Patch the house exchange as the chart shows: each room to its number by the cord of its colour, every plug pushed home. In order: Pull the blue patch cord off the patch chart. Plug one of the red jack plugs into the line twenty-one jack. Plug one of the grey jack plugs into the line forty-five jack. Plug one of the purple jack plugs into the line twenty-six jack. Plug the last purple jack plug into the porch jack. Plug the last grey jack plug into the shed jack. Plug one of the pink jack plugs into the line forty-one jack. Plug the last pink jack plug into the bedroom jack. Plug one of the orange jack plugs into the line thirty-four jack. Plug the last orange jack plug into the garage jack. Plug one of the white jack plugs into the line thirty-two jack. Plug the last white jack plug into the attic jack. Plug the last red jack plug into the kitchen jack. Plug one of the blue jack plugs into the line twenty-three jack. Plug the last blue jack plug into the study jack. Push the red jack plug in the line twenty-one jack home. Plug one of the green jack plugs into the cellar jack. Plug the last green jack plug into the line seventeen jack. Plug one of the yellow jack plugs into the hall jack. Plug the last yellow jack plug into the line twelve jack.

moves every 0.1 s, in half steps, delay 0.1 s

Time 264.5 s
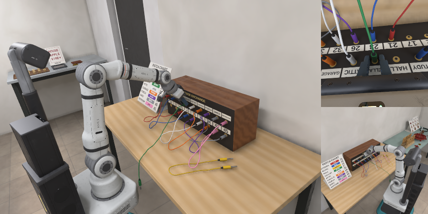C525 R523636534549582531446500584024e426560458

R478474487
R464458478
R452450470
R438452457497500505500
R429460445493500512500
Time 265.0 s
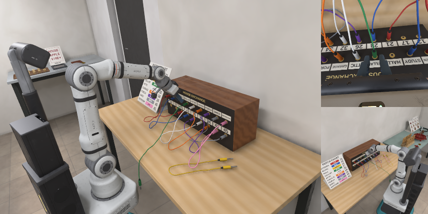C525 R513626527548582531446500584024e416559449

R435478442487498522500
R445498441482498529500
R453510441479500534500
R453510439479500534500
R453512439479500534500
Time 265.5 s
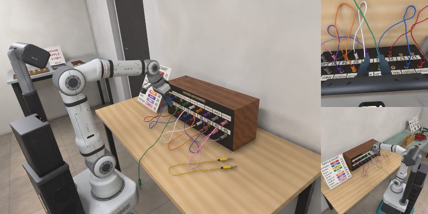C525 R498625512527595518446500584024e409559444

R453514439479500534500
R453520439479500534500
R450526438479498534500
R449536434477498534500
R449542432477500534500
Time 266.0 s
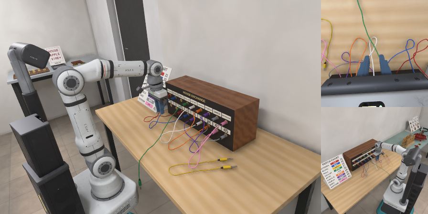C525 R486631495499600499445500584024e409559444

R448550428479500534500
R447556426479500534500
R448562428479500532500
R449566432480500529507
R453572439485500524500
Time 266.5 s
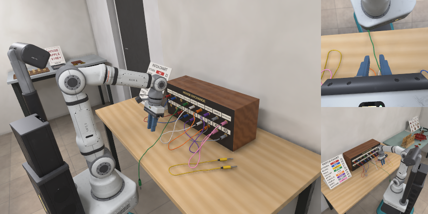C525 R473646477472594482445500584026e411559446

R459574450490500517500
R471564466
R481548480
R490526492
R498510499
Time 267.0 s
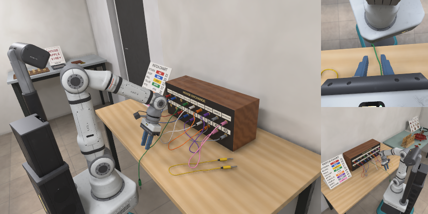C525 R466660468465591477445500584031e414559448

hold
hold
R498504500500496500492
R496510501498490500500
R495518503498482500500
R495526505500478500500
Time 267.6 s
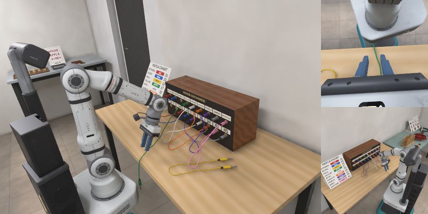C525 R465662468466591475441500581023e415559448

R497536503500480500500
R496542501500484500500
R499540502
R498532500
R500518500
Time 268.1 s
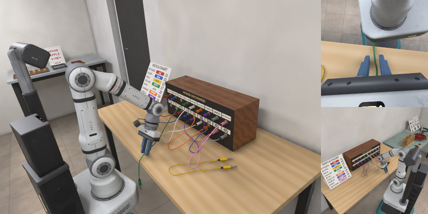C525 R464671469470591470431500572023e420559451

hold
hold
R500498500500500500478
hold
hold
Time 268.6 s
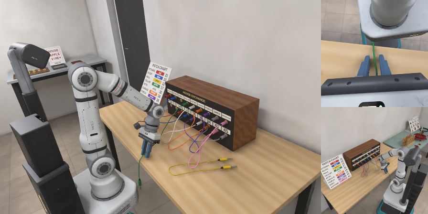C525 R464673469470591470431500572013e420559451

hold
hold
hold
hold
hold
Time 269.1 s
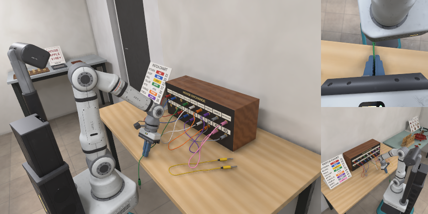C525 R464673469470591470431500572003e420559451

hold
hold
hold
R501478504499502502500
R501454506497504505500
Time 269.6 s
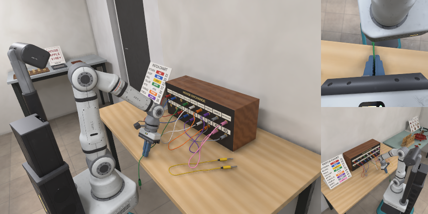C525 R465671470469590470431500573003e420559451

R502434510496506507500
R501426512494508510500
R499420515492510510500
R496418517492512508500
R496418526494514508500
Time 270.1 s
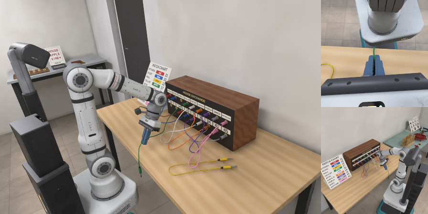C525 R464652473461586468437500578003e416559449

R494420534497516507500
R492420545499520504500
R490420552500524500500
R487426557500526500500
R486430561502528500500
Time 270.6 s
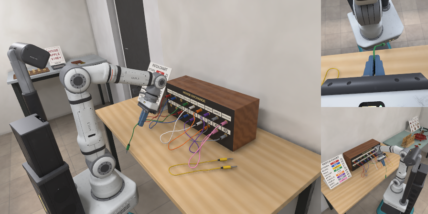C525 R462632484454585475453500588003e414559447

R485434565501528498500
R484436563501530496500
R484444563503532495500
R483454559503532493500
R484466555502530491500
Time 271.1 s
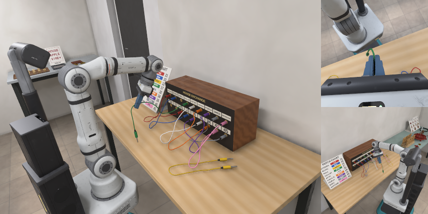C525 R457616501453588489478500598003e413559447

R484478553502530489500
R485488549503530487500
R486496544501530485500
R485500543501530485500
R486502544501530485500
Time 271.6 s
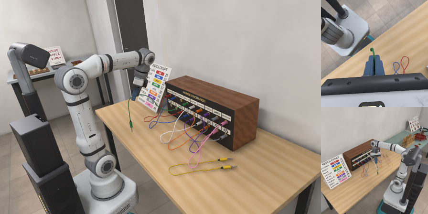C525 R453613513462593501505501600003e411559444

R485502543499528486500
R485502543497528486500
R486502544497530486500
R486500544497530486500
R487500542497528486500
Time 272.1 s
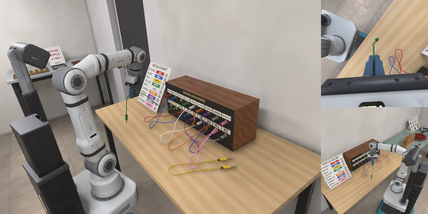C525 R449614525476597507531501595003e411559442

R485502543495528487500
R485502543495530487500
R487502542493530487500
R492510535493528487500
R497524523491526488500
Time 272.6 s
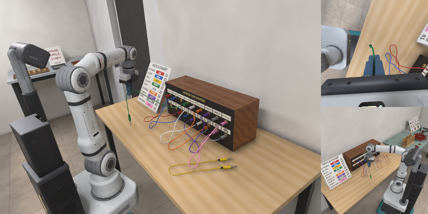C525 R445615535489599506554500584003e414559446

R508542498491522488500
R517558477491518488500
R523568466493514489500
R524568463494512491500
R526566461492512492500
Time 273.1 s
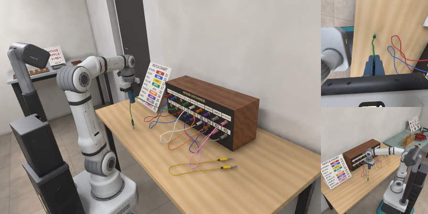C525 R450630531499600501567500574003e414559445

R526566461492512492500
R524566461492510492500
R526564461492508492500
R526562461492508494500
R525560459495508495500
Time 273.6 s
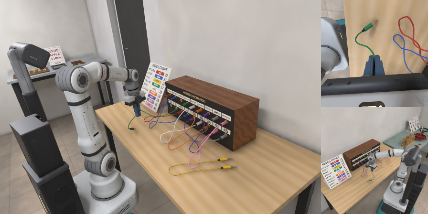C525 R456647521506600493573500568003e414559445

R527558457495508495500
R527556457495508495500
R527556459495506495500
R527556459495506495500
R524554461495506495500
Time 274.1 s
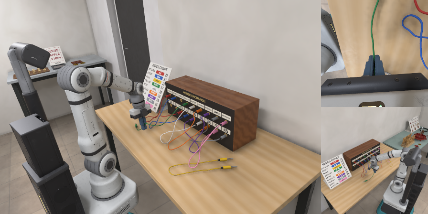C525 R464662510509599488577500563003e414559447

R519554469
R513548478
R509540486500500498500
R504524493
R501508498500500500513
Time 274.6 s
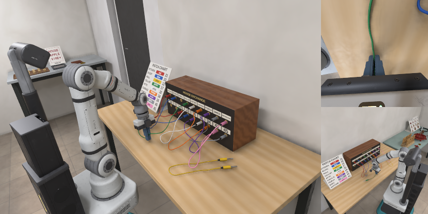C525 R467673504510599487579500562003e417559451

hold
hold
hold
R500496500500500500508
R500482500
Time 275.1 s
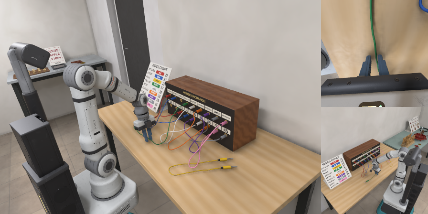C525 R467673504510599487579500562024e417559451

R500466500
R500448498
R500440498
R500446500
R500462500
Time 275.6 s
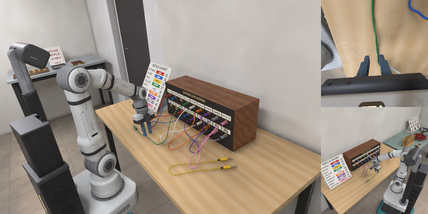C525 R467662504510599487579500562024e414559446

R500480500
hold
hold
R500500502
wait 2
R500478502500498498500
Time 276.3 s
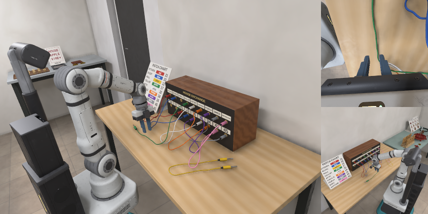C525 R467658504510599487579500562024e412559444

R501458504500492498500
R500458510500482498500
R502474518498470499500
R504484524498464499500
R506486523497462497500
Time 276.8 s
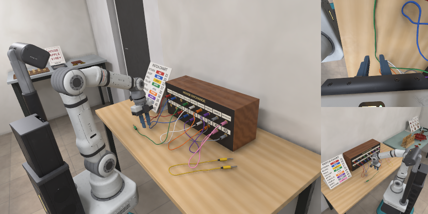C525 R467650507514598487568500573024e411559442

R506488523497462497500
R504490524497462497500
R504488524497462497500
R505488521499462496500
R506488523499462496500
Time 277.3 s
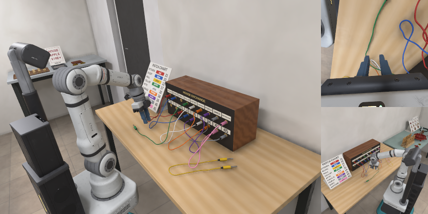C525 R468647513521597491539500592024e412559442

R504488524499462496500
R504488524499462496500
R504488524499462496500
R504488524499460496500
R504488524501460496500
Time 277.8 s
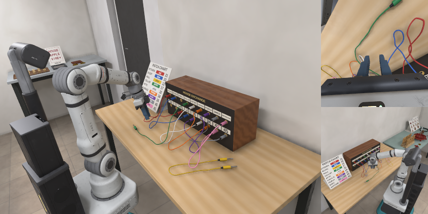C525 R469644520527596498505501600024e412559442

R505488521501462498500
R503488522501462498500
R501492522501462496500
R499494521501462496500
R496494519501462496500
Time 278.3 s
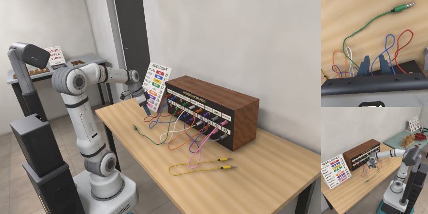C525 R470641525529595508471500596024e411559441

R496496519503462497500
R492500516503462497500
R491502514503462497500
R489504513503462497500
R487504513503462497500
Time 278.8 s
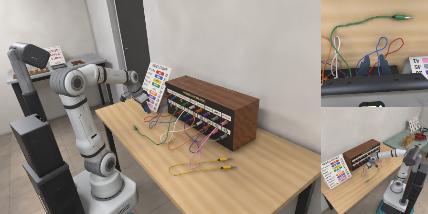C525 R468641530527594520440500580024e410559438

R484508512503462497500
R482510510503462497500
R480512509503462497500
R477512508503462497500
R477514508504462499500
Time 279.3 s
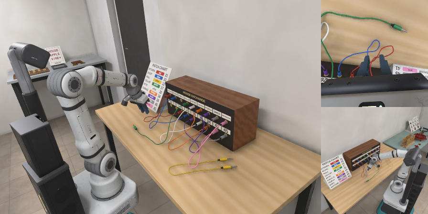C525 R463644533521593531416500555024e409560436

R477516508504462499500
R477516508504460499500
R477514508504460499500
R477514506504462499500
R477514508504462499500
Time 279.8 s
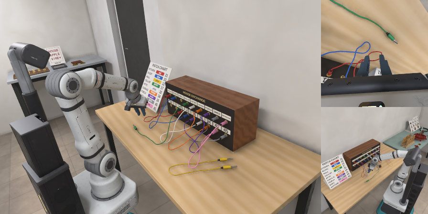C525 R457648534510592539403500523024e408560436

R477514508504462501500
R477516508504460501500
R477516508506460501500
R477514508506462501500
R477514506504462501500
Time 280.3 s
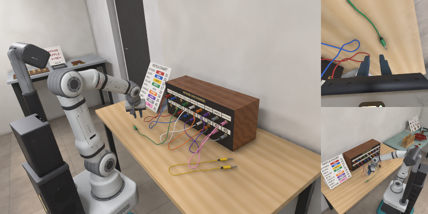C525 R451652536495590544401500488024e409559439

R477516508504462501500
R478522509504464501500
R478528509504468501500
R482536510502478501500
R490536511
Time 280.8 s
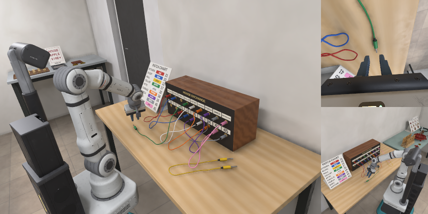C525 R446658538481588543409500459024e414559445

R497524507500496500500
R499508502
R500500500500500500500
hold
R500502500
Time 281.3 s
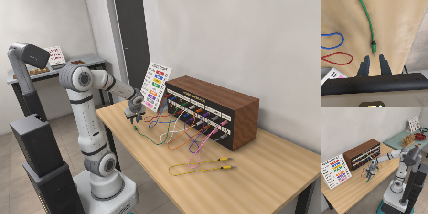C525 R445662539480588542410500456024e415559448

R499512502500502500500
R497524507500504500500
R496538507
R497544507500504500500
R499538504
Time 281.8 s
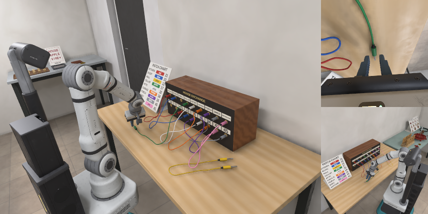C525 R444669541481588543409500458024e418559453

R499528502
R498516500
R500508500
R500502500
hold
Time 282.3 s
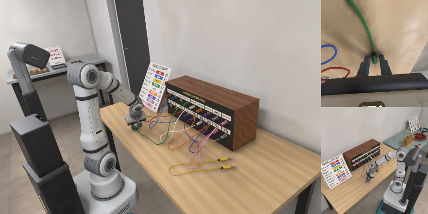C525 R444673541481588543409500459024e420559456

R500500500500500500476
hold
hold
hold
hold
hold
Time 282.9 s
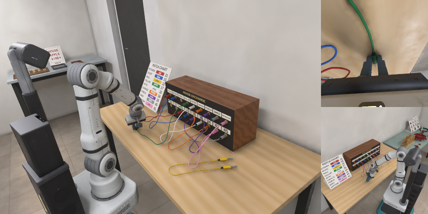C525 R444673541481588543409500459013e420559456

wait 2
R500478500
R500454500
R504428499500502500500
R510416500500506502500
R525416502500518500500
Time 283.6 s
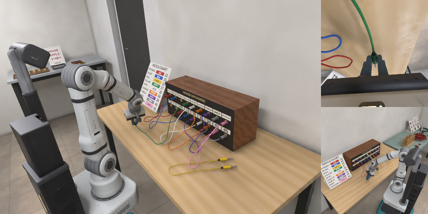C525 R445660541481588543408500461014e415559447

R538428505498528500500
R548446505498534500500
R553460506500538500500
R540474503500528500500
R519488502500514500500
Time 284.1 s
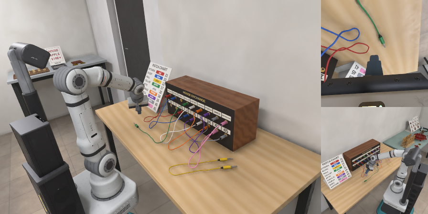C525 R456647542493588546401499487000e412559443

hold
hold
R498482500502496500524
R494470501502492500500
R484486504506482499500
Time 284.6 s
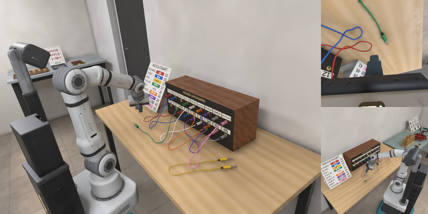C525 R456643542493588547401500486006e411559442

R475520506509470502500
R471542507511464504500
R469546507511464504500
R469550507511466504500
R474554510509470504500
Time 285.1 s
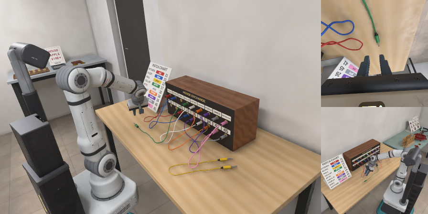C525 R448652544477584550409500458024e415559447

R482552510507480503500
R488542509
R493524506
hold
R500500500500500500500
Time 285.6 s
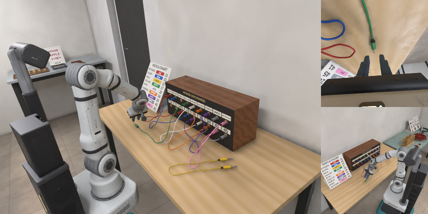C525 R446661546472582550413500450024e419559454

hold
R500502500
R500512502
R499526504
R499540506
R499546504
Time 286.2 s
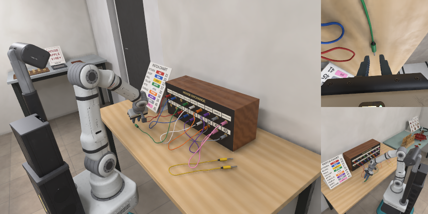C525 R445666546472582550413500450024e421559457

R499538504
R499528502
R500516500
R500508500
hold
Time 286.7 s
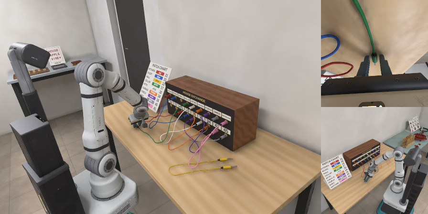C525 R445673547472582550413500450024e424560462

hold
R500498500500500502476
hold
R500500500500500500500
hold
hold
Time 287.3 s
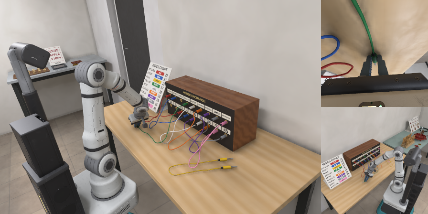C525 R445673547471582550413500450013e424560462

hold
R500478500
R500454500
R501430498
R503418497500502500500
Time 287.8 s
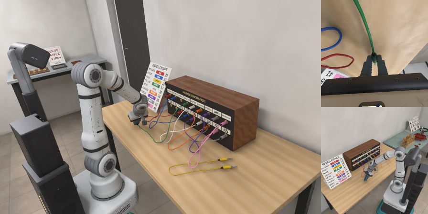C525 R445665547471582550413500450012e421559456

R514410499500510500500
R525414500500520500500
R537436499500530500500
R545458500500536500500
R549468499500538500500
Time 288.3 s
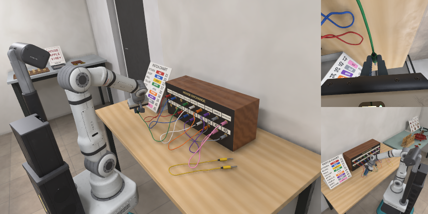C525 R453646547482582555405500469012e413559446

R549470499500538500500
R549472499500540500500
R549472501500540500500
R549472501500538498500
R549470499498538499500
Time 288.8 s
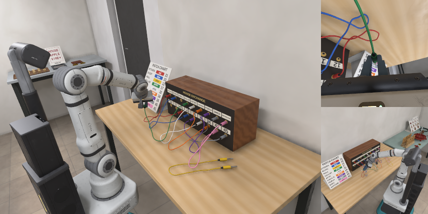C525 R465639547502582558400500503012e411559443

R549470499498540500500
R549472499500540500500
R549472499500538500500
R549472499500538500500
R549470499500540498500
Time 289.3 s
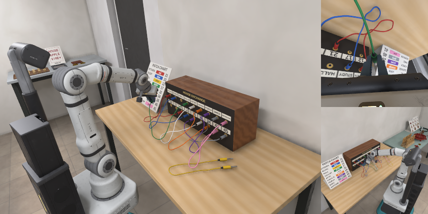C525 R478631547521582554407499537012e411559443

R549470499500540498500
R549470499500540500500
R551472498500540500500
R549472499498540500500
R549470499500538500500
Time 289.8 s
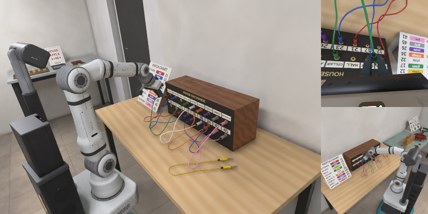C525 R491623547538582543425500567012e414559447

R549474499500538498500
R547488497500536498500
R535526500500526500500
R521564501500516500500
R511584502
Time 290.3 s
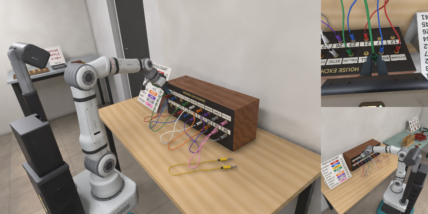C525 R501626547548582532445500584013e419559454

R505588503
R502588501
R501586504
R496578509
R492568518
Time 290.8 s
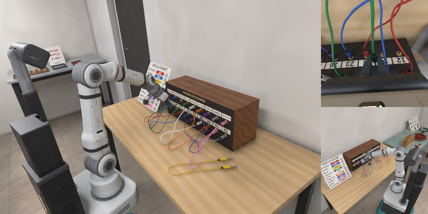C525 R501649548548582532446500584013e424560461

R486548526
R484526528
R488510519
hold
R498500500
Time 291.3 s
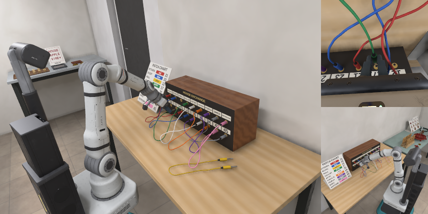C525 R498656553548582532445499584013e427561466

hold
hold
hold
R505500505500502498500
R511500512
